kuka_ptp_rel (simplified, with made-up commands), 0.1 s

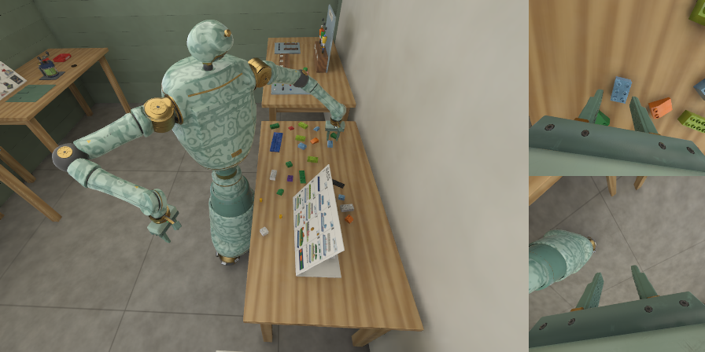R joints 67 93 -92 125 -128 78 165, 282 -431 223, 1 -1 -100, 47 -88 1, 50. L joints -7 68 -18 59 102 -63 -60, 240 661 54, 1 0 -100, -76 -65 -1, 48. Torso joints 439. Base. Camera 900 -456 1087, -52 42 -74, 66 75 -3

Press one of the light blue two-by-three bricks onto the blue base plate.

R: PTP_REL {A1 0.01, A2 -0.07, A3 0.01, A4 -0.05, A5 0.00, A6 0.05, A7 -0.01}
L: PTP_REL {A1 1.13, A2 -1.28, A3 -0.41, A4 -1.41, A5 -0.82, A6 0.06, A7 -0.77}
